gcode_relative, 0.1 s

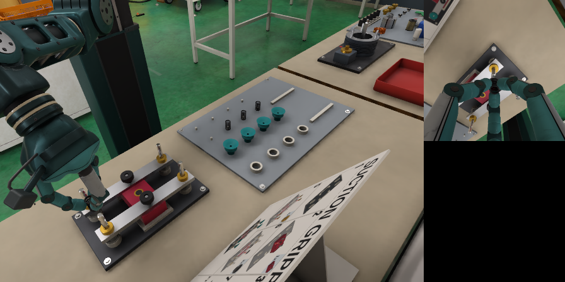R 441 -370 996, 0 0 -100, -98 -18 0, 11, tips 0 -14 152, 12 7 152, -12 7 152. Base. Camera 791 -424 1350, -53 53 -66, 74 67 -6

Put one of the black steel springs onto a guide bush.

G91 G1 X0.4 Y0.6 Z-4.7 A0.0 B0.0 C0.0 S0.0
